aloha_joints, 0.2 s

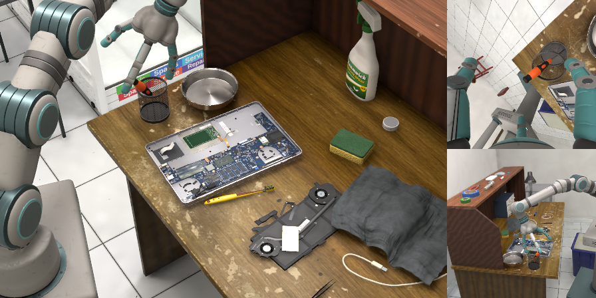R joints -52 43 13 51 24 93 104, 356 516 172, -51 0 -86, 50 -81 -29, 184, tips 0 -107 179, 91 53 179, -91 53 179. Camera 194 -957 1361, 18 68 -71, 96 -28 -3
[-0.912, 0.750, 0.219, 0.896, 0.412, 1.617, 1.808, 1.00, 0.000, -0.107, 0.179, 0.091, 0.053, 0.179, -0.091, 0.053, 0.179]

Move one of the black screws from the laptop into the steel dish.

[-0.888, 0.764, 0.215, 0.880, 0.400, 1.630, 1.750, 0.91, 0.000, -0.094, 0.179, 0.081, 0.047, 0.179, -0.081, 0.047, 0.179]
